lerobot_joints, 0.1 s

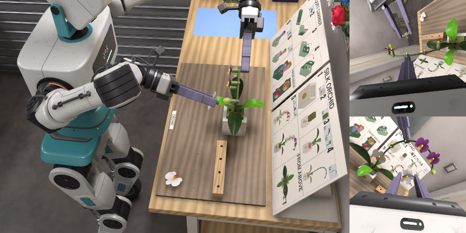R joints 129 14 -118 138 46 -93 -89, 477 -74 272, 93 -4 -35, 20 -77 60, 44. L joints 96 33 -80 68 139 -68 32, 569 17 326, 1 -87 -50, -1 50 -87, 0. Torso joints 380. Base. Camera 549 -896 1149, -15 64 -75, 99 16 -6
{"right_j1.pos": 129.0, "right_j2.pos": 14.3, "right_j3.pos": -117.9, "right_j4.pos": 137.8, "right_j5.pos": 46.3, "right_j6.pos": -92.6, "right_j7.pos": -88.5, "right_grip.pos": 34, "left_j1.pos": 95.7, "left_j2.pos": 33.1, "left_j3.pos": -80.4, "left_j4.pos": 68.3, "left_j5.pos": 138.9, "left_j6.pos": -67.8, "left_j7.pos": 32.3, "left_grip.pos": 0, "t1.pos": 380.4, "forward.pos": 0.0, "left.pos": 0.0, "turn_left.pos": 0.0}

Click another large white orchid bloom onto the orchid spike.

{"right_j1.pos": 134.7, "right_j2.pos": 4.5, "right_j3.pos": -119.6, "right_j4.pos": 136.9, "right_j5.pos": 46.4, "right_j6.pos": -95.9, "right_j7.pos": -99.8, "right_grip.pos": 34, "left_j1.pos": 95.7, "left_j2.pos": 33.2, "left_j3.pos": -80.4, "left_j4.pos": 68.4, "left_j5.pos": 139.0, "left_j6.pos": -67.8, "left_j7.pos": 32.3, "left_grip.pos": 0, "t1.pos": 380.4, "forward.pos": 0.0, "left.pos": 0.0, "turn_left.pos": 0.0}
